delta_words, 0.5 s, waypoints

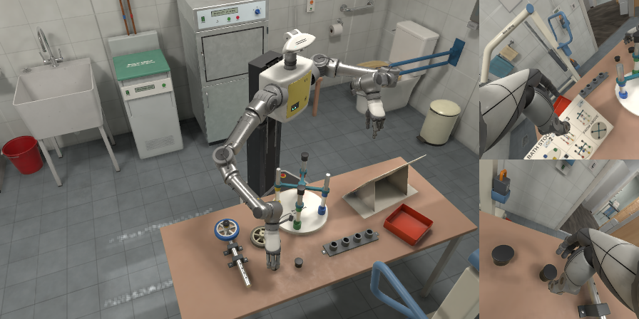R 110 1416 926, 0 100 -5, -6 -5 -100, 61, tips 12 12 134, 25 90 135, 7 90 135, -11 90 131. L 584 1048 1373, 1 100 -5, -14 5 99, 41, tips 12 -11 134, 16 -90 135, 7 -47 80, -11 -44 71. Base. Camera 2207, -2 66 75, 100 3 0

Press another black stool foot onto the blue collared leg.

R down 40 close 17t501508500i500490500m500491500r500490500 L right 0 close 1t500500500i500500500m500500500r500499499 B500500500
